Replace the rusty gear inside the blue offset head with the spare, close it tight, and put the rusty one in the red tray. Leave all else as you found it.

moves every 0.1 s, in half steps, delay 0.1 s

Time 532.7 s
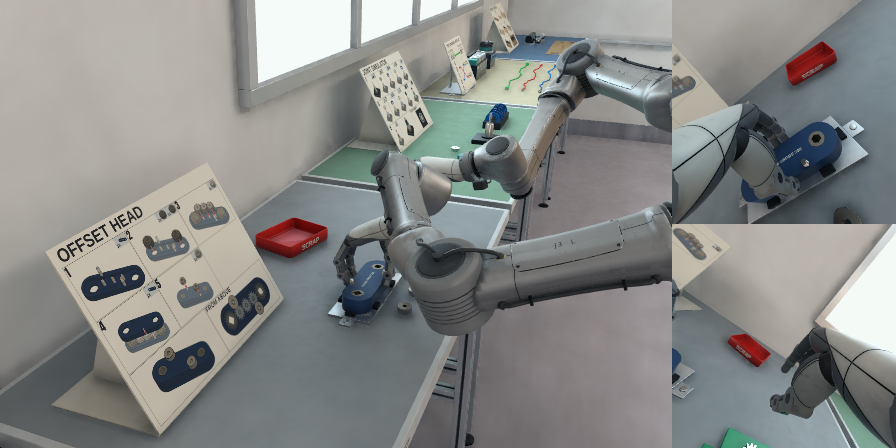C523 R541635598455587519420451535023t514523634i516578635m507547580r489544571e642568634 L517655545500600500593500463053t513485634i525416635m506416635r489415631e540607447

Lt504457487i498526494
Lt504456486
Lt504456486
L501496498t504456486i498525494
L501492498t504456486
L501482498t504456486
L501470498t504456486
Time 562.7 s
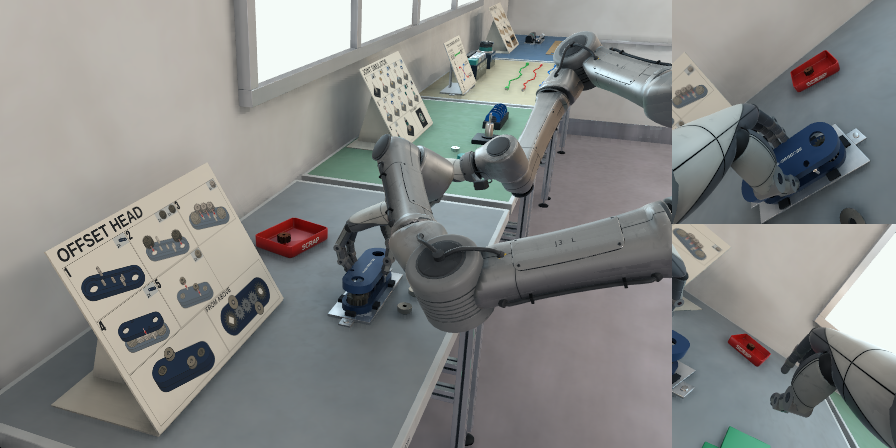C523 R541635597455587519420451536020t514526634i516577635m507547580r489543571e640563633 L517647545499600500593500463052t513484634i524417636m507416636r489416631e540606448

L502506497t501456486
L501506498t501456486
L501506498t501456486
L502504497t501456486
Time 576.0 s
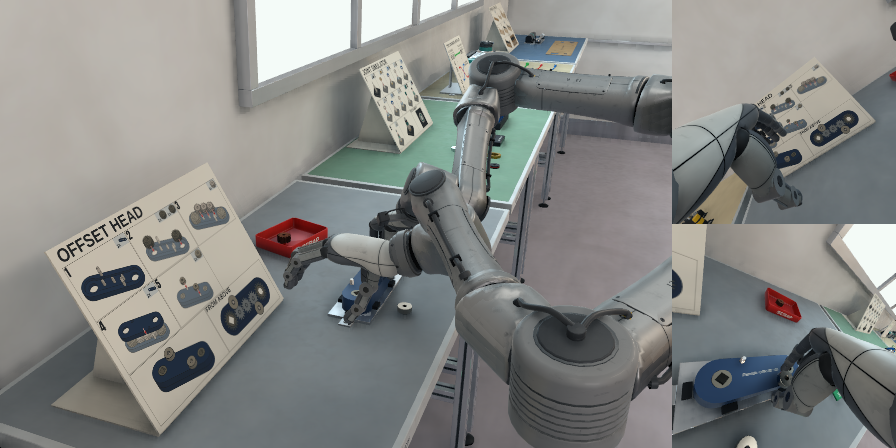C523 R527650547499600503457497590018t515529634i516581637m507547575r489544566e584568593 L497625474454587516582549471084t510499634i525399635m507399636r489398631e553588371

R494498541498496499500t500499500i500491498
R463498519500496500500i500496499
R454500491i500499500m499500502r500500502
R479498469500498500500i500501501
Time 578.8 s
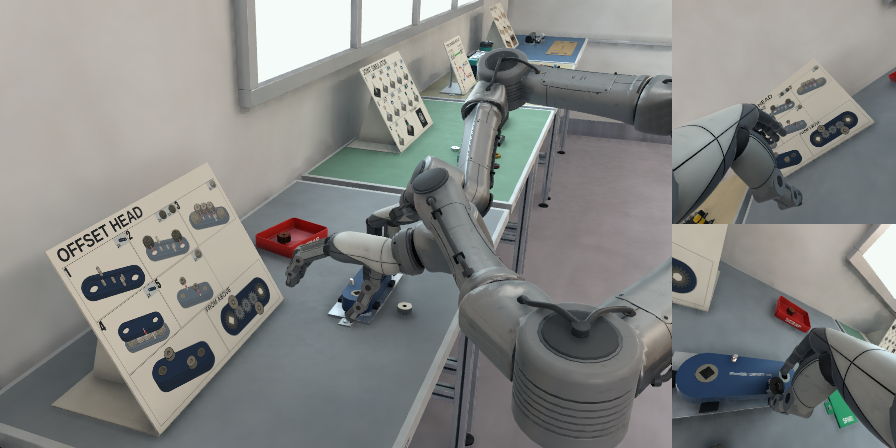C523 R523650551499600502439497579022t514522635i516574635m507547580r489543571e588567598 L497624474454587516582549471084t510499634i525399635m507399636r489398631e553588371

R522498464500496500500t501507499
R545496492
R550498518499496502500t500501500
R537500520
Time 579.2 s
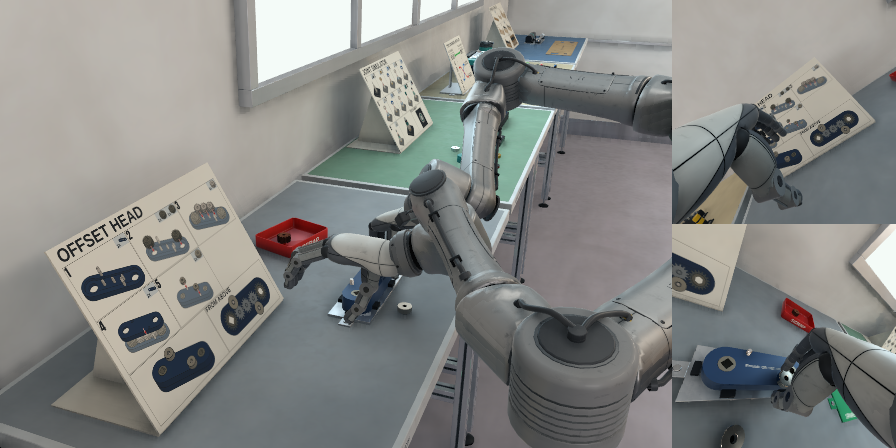C523 R528650547498600502436497577019t515528634i516581636m507547580r489543571e587567598 L497625474454587516582549471084t510499634i525399635m507399636r489398631e553588371

Ri500491498
R505500499i500492498
Ri501493499
R499498502i501493499
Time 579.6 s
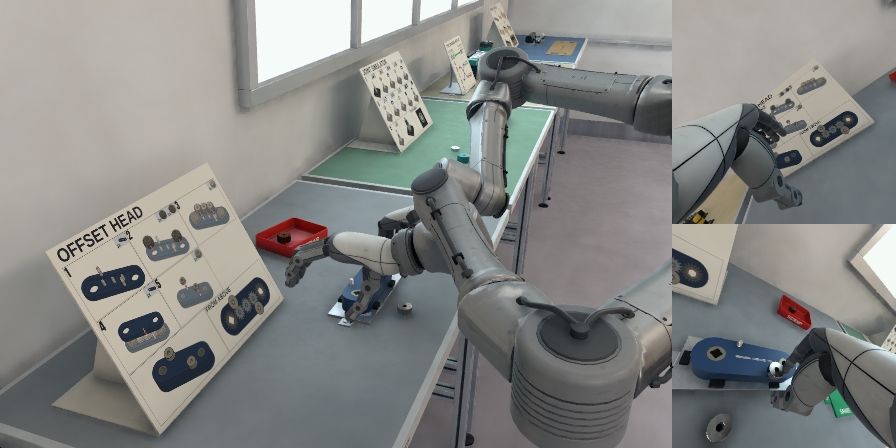C523 R530650548498600502436497577018t515528634i515577635m507547580r489543571e588567599 L497625474454587516582549471084t510499634i525399635m507399636r489398631e553588371

R485498517500498500500i501493499
R467498527i501493499e502494504
R456498511500496500500
R459498482500496500500i500502501
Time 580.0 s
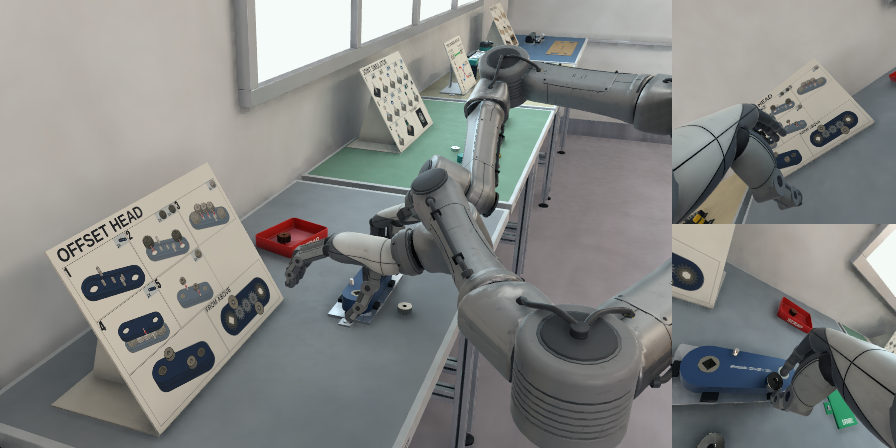C523 R524650551499600502435498576019t514523635i517570634m507546580r489543571e588566599 L497624474454587516582549471084t510499634i525399635m507399636r489398631e553588371

R490500466i500504501
R525500466501496503500t501507499
R546498493t500503499
R545496523500496500500t500501500i499501500
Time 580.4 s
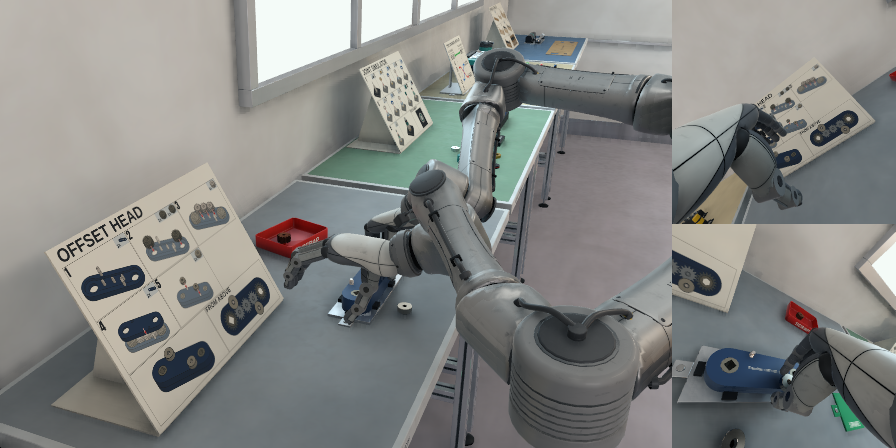C523 R525650545498600503433497574017t515528634i517576636m507547580r489543571e586567596 L497625473454587516583549471084t510499634i525399635m507399636r489398631e553588371

R517500538t500499500e519490526
R483500536498498499500i499492498
R460498508500496500500i500496499
R459498480500496500500i500499500
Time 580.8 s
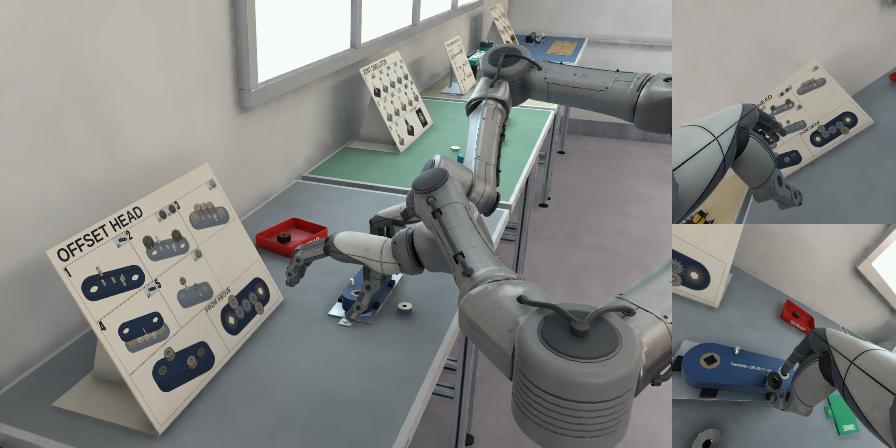C523 R524650551499600502431497572020t514523635i516574635m507547580r489543571e589566600 L497624474454587516582549471084t510499634i525399635m507399636r489398631e553588371

R490498463
R525500466500498500500t501507499
R548498494500496500500
R545496525499496502500t500501500e523492528
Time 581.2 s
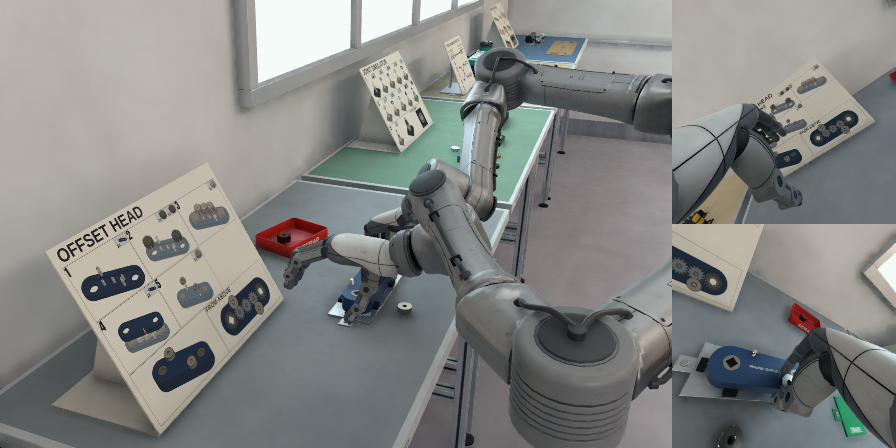C523 R525650545499600502429498571018t515527634i516576636m507547580r489543571e587567597 L497625473454587516583549471084t510499634i525399635m507399636r489398631e553588371

R515500542
R479498534500496500500i500491499
R459498506i500496499
R461500476500498500500i500499500
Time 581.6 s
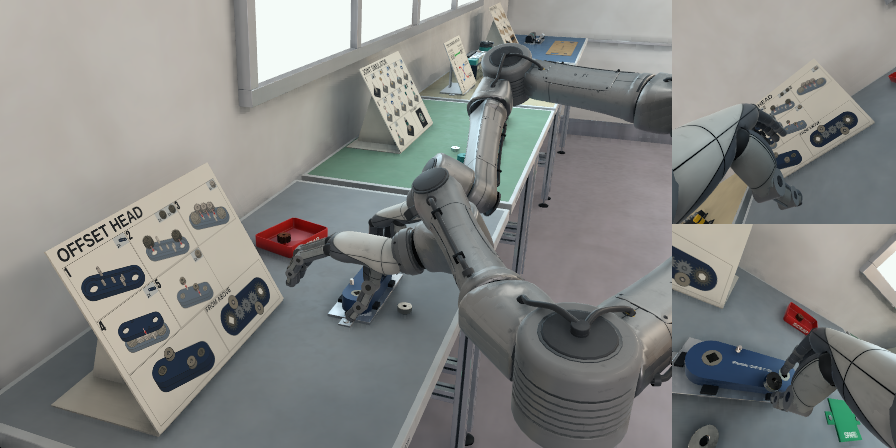C523 R525650552498600502427497569017t515526634i516574635m507547580r489543571e591565602 L497624474454587516582549471084t510499634i525399635m507399636r489398631e553588371

R491498462500496500500
R527498467t501507499e491500488
R548498499499498502500e510496511
R543498529499496502500t500501500
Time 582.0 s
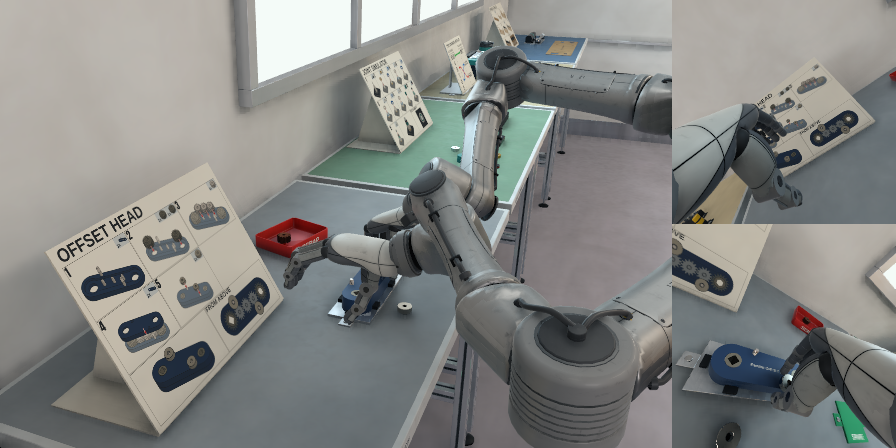C523 R526650546498600502426497567018t515528634i517579636m507547580r489543571e588566599 L497625473454587516583549472084t510499634i525399635m507399636r489398631e553588371

R513500541500496500500t500499500
R478500533500496500500i500492498
R458498503i500496499
R463498473500498500500i500499500
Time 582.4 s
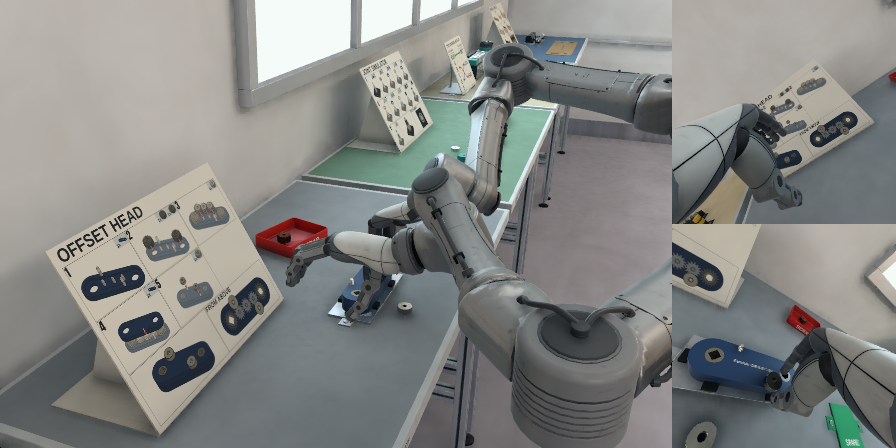C523 R525650552498600502424497565018t515526634i517574635m507547580r489543571e592566603 L497624474454587516582549471084t510499634i525399635m507399636r489398631e553588371

R493496461500496500500t501504500i500501501e479500473
R529498471t501507499e491496488
R547498500499496502500
R543498529499496502500t500501500
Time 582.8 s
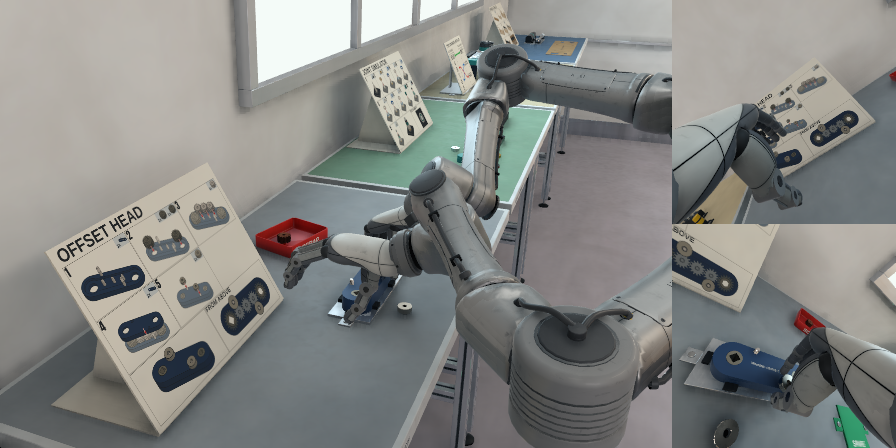C523 R525650545498600502422497563018t515527634i517576636m507547580r489543571e588565599 L497625473454587516583549472084t510499634i525399635m507399636r489398631e553588371

R510502541i499495499
R476500532500498500500i499492498
R458498500500496500500
R464498471500496500500i500499500e473498467
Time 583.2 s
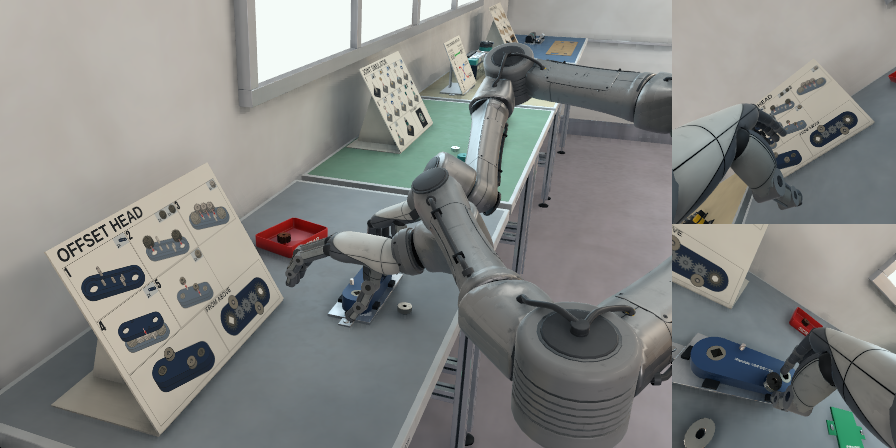C523 R525650552498600502421497561017t515526634i516574635m507547580r489543571e592566604 L497624474454587516582549471084t510499634i525399635m507399636r489398631e553588371

R495496462500496500500
R530498469t501507499i500501500
R548498501499498502500
R541498532499496502500t500501500
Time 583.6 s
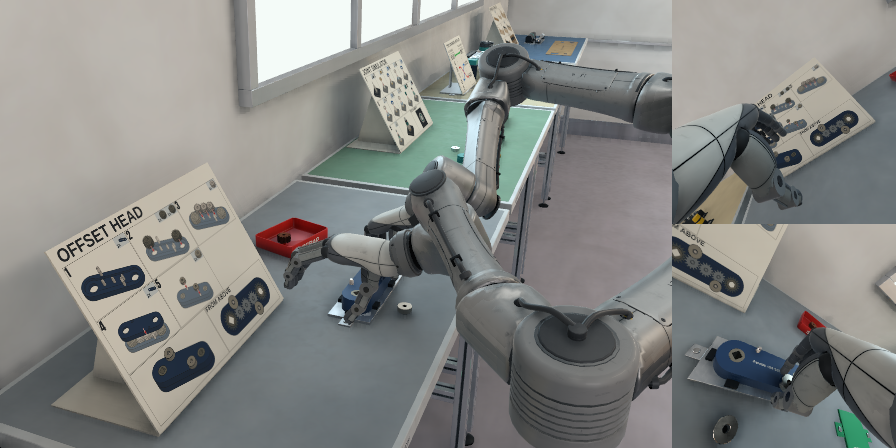C523 R525650545498600502419498559017t515527634i517576636m507547580r489543571e589565600 L497625473454587516583549471084t510499634i525399635m507399636r489398631e553588371

R509500543500496500500t500499500i499495499
R474500531t500499500i500491499
R459498498501498498500i500496500e481498477
R465498469500496500500i500499500e471496466
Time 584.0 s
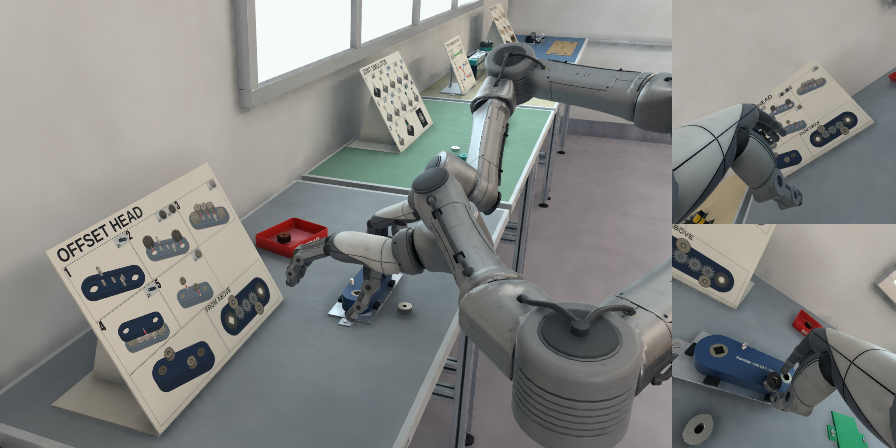C523 R524650552498600501418498557017t515526634i516574635m507547580r489543571e593565605 L497624474454587516582549471084t510499634i525399635m507399636r489398631e553588371

R496496460499496502500e479502473
R531498472501496503500t501507499
R549500504
R544498531500498500500t500501500
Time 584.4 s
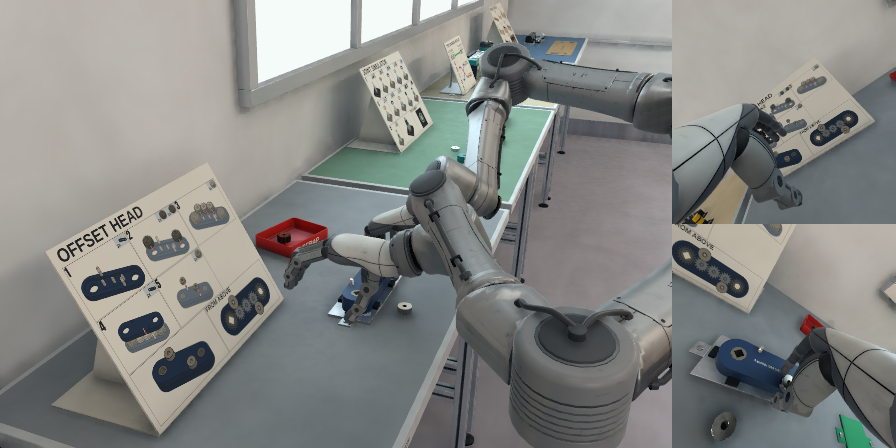C523 R525650545497600502416497554017t515527634i517575635m507547580r489543571e590565601 L497625473454587516583549471084t510499634i525399635m507399636r489398631e553588371

R529500529
R514498511i500491499
Ri500491499
Ri500492499
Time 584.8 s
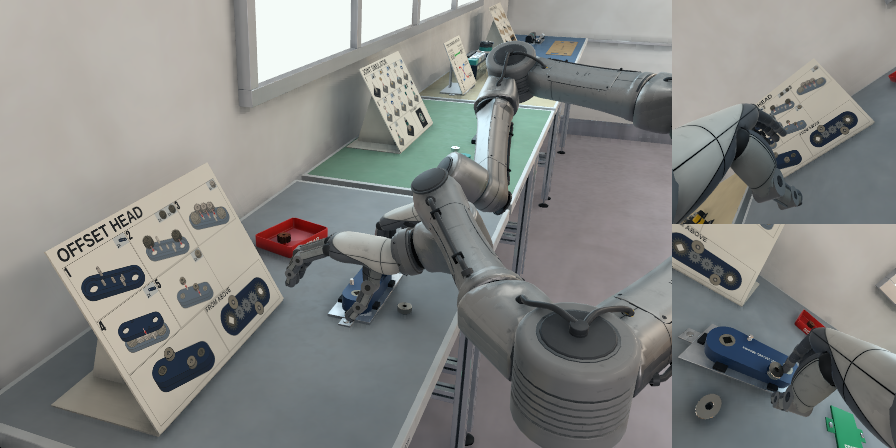C523 R530650550498600502416497554018t515527634i516577636m507547580r489543571e594565606 L497624474454587516582549471084t510499634i525399635m507399636r489398631e553588371

R497498501i501493499
R479498511500498500500i501493499
R460498516500496500500i501493499
R456498495500496500500i501497500e482502480
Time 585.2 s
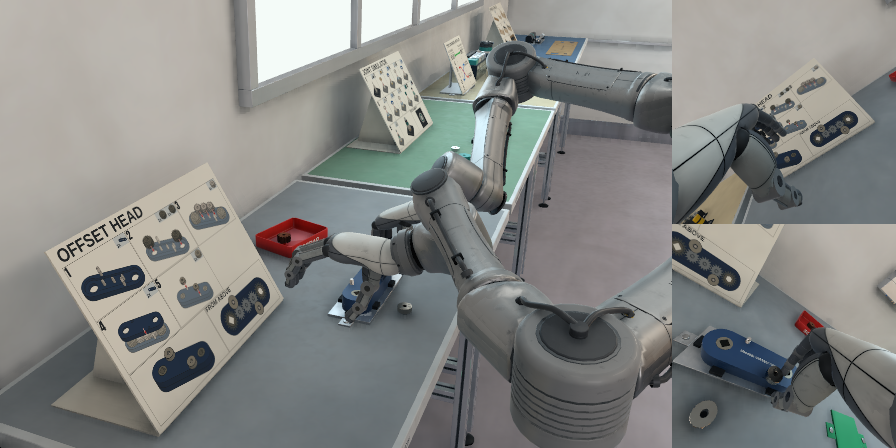C523 R525650552498600502415497553015t515527634i516570635m507546580r489543571e594565606 L497625474454587516582549471084t510499634i525399635m507399636r489398631e553588371

R468498469i500502500e472500469
R500496462499498502500i500504501e480500476
R534498474499498502500t501507499
R548500506499496502500
